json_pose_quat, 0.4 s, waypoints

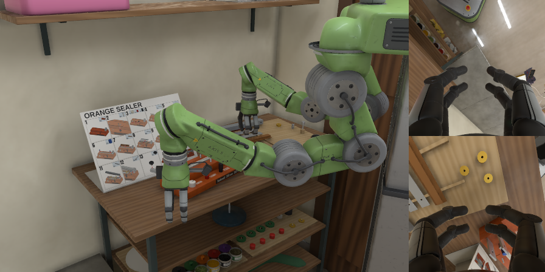R 444 -321 112, 0 0 -100, -56 83 0, 28, tips 18 -22 131, 18 22 131, -18 21 130, -18 -22 131. L 423 357 145, 0 0 -100, -43 90 0, 35, tips 18 25 147, 18 -25 147, -18 -25 147, -18 25 147. Base. Camera 10 1113 716, 37 -85 -38, -92 -40 -1
{"right": {"position": [0.444, -0.321, 0.112], "rotation": [0.001, 0.292, -0.957, 0.000], "gripper": 0.028, "thumb": [0.018, -0.022, 0.131], "index": [0.018, 0.022, 0.131], "middle": [-0.018, 0.021, 0.130], "ring": [-0.018, -0.022, 0.131]}, "left": {"position": [0.423, 0.357, 0.145], "rotation": [0.000, -0.219, 0.976, 0.002], "gripper": 0.035, "thumb": [0.018, 0.025, 0.147], "index": [0.018, -0.025, 0.147], "middle": [-0.018, -0.025, 0.147], "ring": [-0.018, 0.025, 0.147]}, "base": [0.000, 0.000, 0.000]}

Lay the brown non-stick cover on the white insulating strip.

{"right": {"rotation": [0.001, 0.292, -0.956, -0.001], "thumb": [0.018, -0.021, 0.130], "middle": [-0.018, 0.022, 0.131], "ring": [-0.018, -0.022, 0.130]}, "left": {"rotation": [0.000, -0.219, 0.976, 0.003], "thumb": [0.018, 0.026, 0.147], "index": [0.018, -0.026, 0.147], "middle": [-0.018, -0.026, 0.147], "ring": [-0.018, 0.026, 0.147]}, "base": [-0.012, -0.075, 0.007]}
